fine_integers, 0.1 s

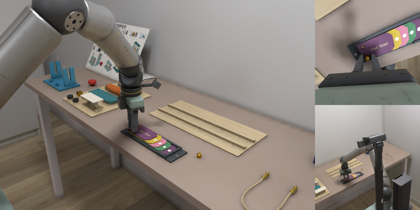R 569 42 835, 0 0 -100, -32 -95 0, 23. Base. Camera 41 -652 1315, 62 67 -42, 73 -68 0
56917,4234,83512,30977,-5157,2,2268,0,0,0

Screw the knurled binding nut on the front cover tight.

56908,4233,83479,31393,-844,1,2268,-21,3,0
